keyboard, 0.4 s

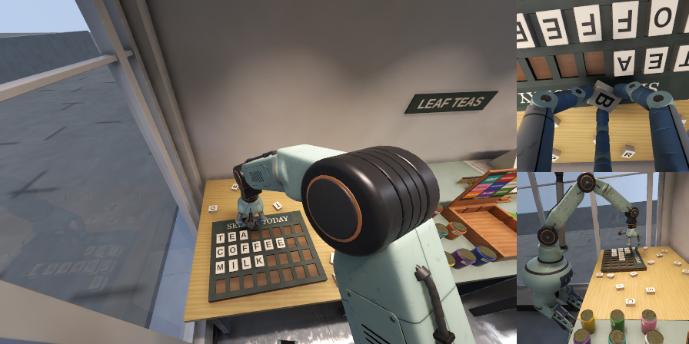R -29 594 381, 0 100 2, -90 -1 44, 31, tips 0 -23 146, 21 12 146, -20 11 146. Base. Camera 671, 0 66 75, 100 0 0

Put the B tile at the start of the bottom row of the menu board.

> a41 f1 s93 e24 j1 x15
